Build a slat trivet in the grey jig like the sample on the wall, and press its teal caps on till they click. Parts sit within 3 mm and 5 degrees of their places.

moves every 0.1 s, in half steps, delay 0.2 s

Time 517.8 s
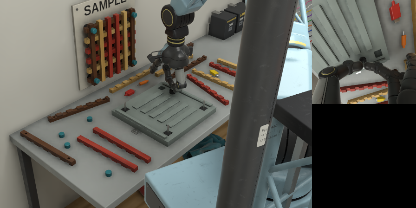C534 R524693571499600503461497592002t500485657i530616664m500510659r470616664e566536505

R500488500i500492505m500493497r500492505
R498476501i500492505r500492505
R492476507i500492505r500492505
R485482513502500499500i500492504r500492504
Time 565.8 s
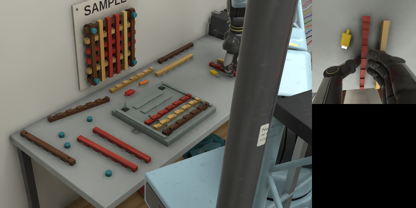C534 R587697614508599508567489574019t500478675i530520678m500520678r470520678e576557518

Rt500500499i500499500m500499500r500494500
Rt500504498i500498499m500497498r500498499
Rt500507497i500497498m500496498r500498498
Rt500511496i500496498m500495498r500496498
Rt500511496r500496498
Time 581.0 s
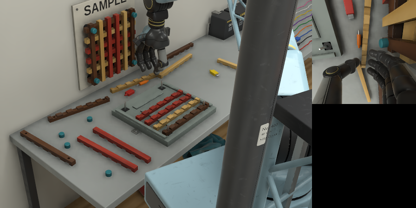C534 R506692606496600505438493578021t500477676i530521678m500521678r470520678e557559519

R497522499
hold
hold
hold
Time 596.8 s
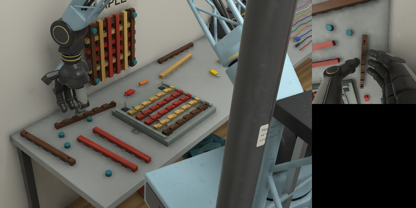C534 R443691533498600503438496578020t500477676i530520678m500520678r470520678e515538492

R500506500
R500514500
R500526500500498500500
R500532500
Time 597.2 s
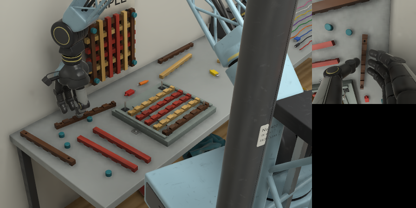C534 R444692533498600503438496578020t500477676i530520678m500520678r470520678e515539492

R500530500
R500520500
R500508500503500501500
R500504500
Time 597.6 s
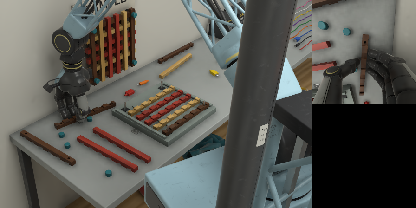C534 R443698533498600503437497578020t500477676i530520678m500520678r470520678e512542494

hold
hold
Rt500503500i500497500m500496500r500497500
Rt500505500i500496500m500494500r500495500
Ri500496500
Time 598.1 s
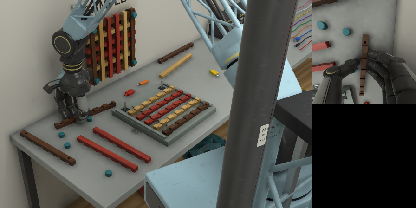C534 R444698533498600504437496578020t500477676i530520678m500520678r470520678e512542493

Rt500505500i500495500m500494500r500495500
Rt500500499i500495500m500499499r500495500
Rt500502499i500500499m500498499r500499500
Rt500506498i500499499m500496498r500499499
Rt500510496i500498498m500495498r500498498
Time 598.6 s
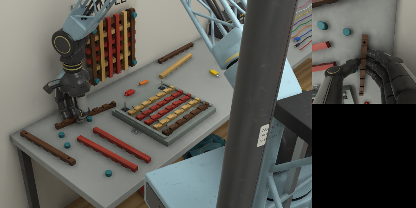C534 R443698533498600504437496578013t500479676i530515678m500515679r470515679e512542493

Rt500511496i500496499m500494498r500496498
hold
hold
R501490502t500509497
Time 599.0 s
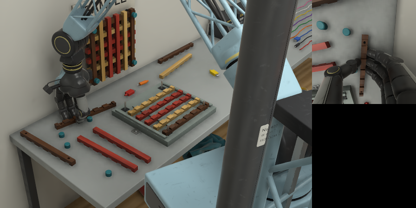C534 R443698533498600504437496578012t500480675i530516678m500515678r470515678e512542493

R501476502
R500450500
R502432499
R515432505e540462489
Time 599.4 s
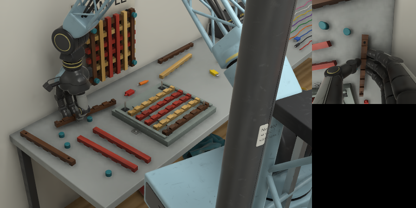C534 R444695534498600504437496578011t500481675i530516678m500515678r470515678e512541493

R534446515500496500500e547470498
R564464530498494501500
R588476539498490501500
R606488547500490500500
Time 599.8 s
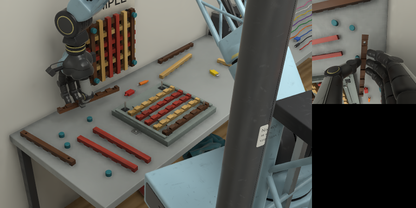C534 R447683535497600504437495577011t500481675i530516678m500515678r470515678e520533490

R615498551500488500500
R615504551500488500500
R612508550500490500500
R600512544499492498500
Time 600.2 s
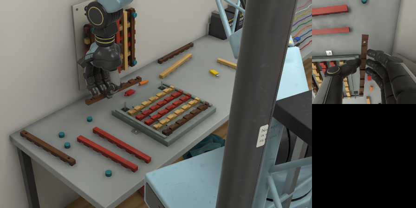C534 R470680545496600504430495571011t500481675i530516678m500515678r470515678e535529492

R580514534499492498500e557508522
R555514523500494500500e541508518
R534510515
R516504507
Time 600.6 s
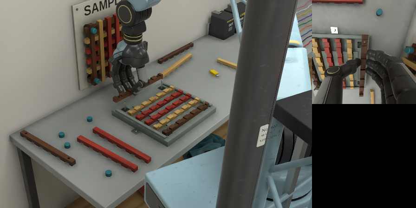C534 R488682553496600503426495567011t500481675i530516678m500515678r470515678e549529496

hold
hold
hold
R500500500502498499500
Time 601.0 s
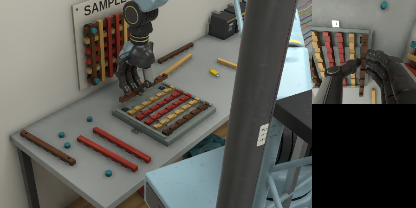C534 R493684555496600503425495566011t500481675i530516678m500515678r470515678e552530498

R500504500503498501500
R501508497504498502500i500495498
R502512499
R500512500
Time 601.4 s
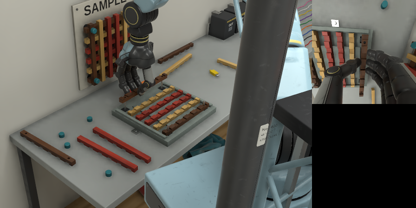C534 R493684555496600504425494566011t500481675i530516678m500515678r470515678e552529498

R500512500
R500510500
R502510499
R500512500
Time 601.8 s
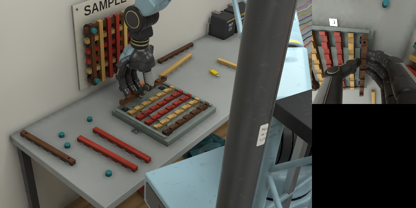C534 R493686555495600505425493565011t500480675i530515678m500515678r470515678e551530498

R500512500
R500512500501500502500
R502512499
R502512499
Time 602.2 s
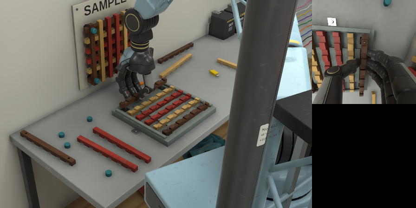C534 R493689555495600505425493565011t500480675i530515678m500515678r470515678e550532499

R500510500
R500510500
R500510500
R500500500
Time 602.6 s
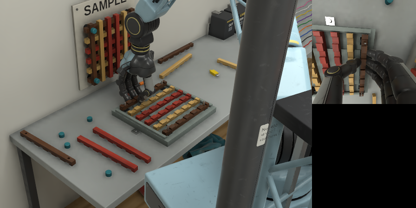C534 R493692554494600506425492565011t500481675i530515678m500515678r470515678e550533500

hold
hold
hold
hold
Rt500508498r500495498
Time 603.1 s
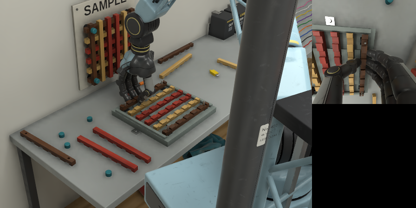C534 R493692554494600506425492565011t500481675i530516678m500515678r470515678e550533500

Rt500505499i500497499m500496499r500496499
Rt500502500i500499500m500499500r500499500
Rt500500499i500501500m500501500r500501500
Rt500499500
Ri500501500m500501500r500501500
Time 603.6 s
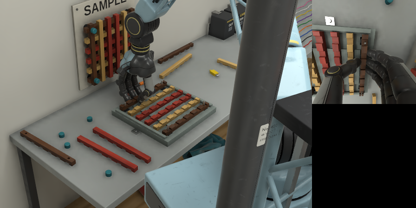C534 R493691555494600506425492565012t500480676i530516678m500516679r470516678e550533500

Rt500499500
R500500500
R498498501t500498500
R498496501i500500499m500500499
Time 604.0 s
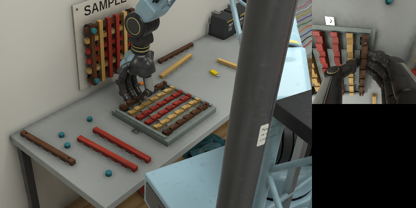C534 R493692555494600506425492565014t500480675i530518678m500517679r470517678e550533500

R500496500
Ri500501500m500501500r500501500
Rm500503500r500502499
hold
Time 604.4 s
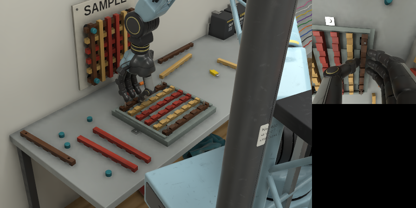C534 R493691555494600506425492565016t500478675i530517677m500517678r470517678e550533500

R500496500i500502500m500503500r500503500
R500488500
R499476498
R495462496499502498500
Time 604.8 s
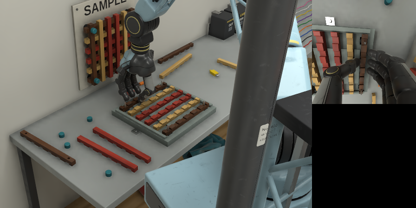C534 R493690555494600506425492565019t500478675i530519678m500520678r470520678e550532500

R487456489499508498500
R471468478500518500500t500499501
R457484462498526501500
R440492449497536499500
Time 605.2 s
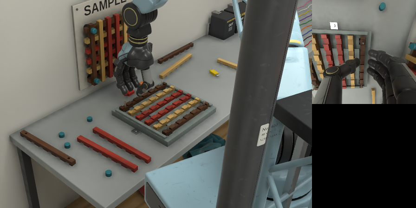C534 R491683553495600506427492568020t500478675i530520678m500521678r470520678e550528496

R427492438497544499500
R417496428499550498500
R413498426499554498500e414490451
R413498426499556498500
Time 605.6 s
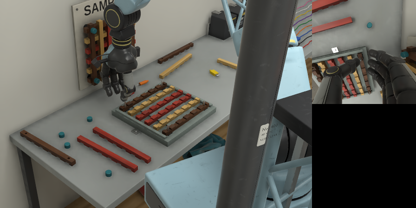C534 R478681542496600506449493586021t500477676i530520678m500521678r470520678e538525489

R414500427497554499500
R412504424498554501500
R411508422498556501500
R408512421497558499500
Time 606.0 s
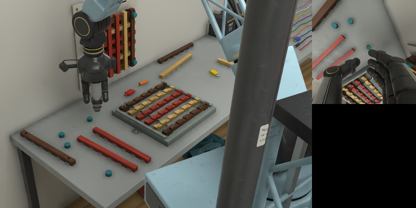C534 R459681527499600505487495599021t500477676i530520678m500521678r470520678e520523479

R407516420497558499500
R410520425498554501500e424522452
R420524431500550500500e433524456
R435526443500542500500e441524462
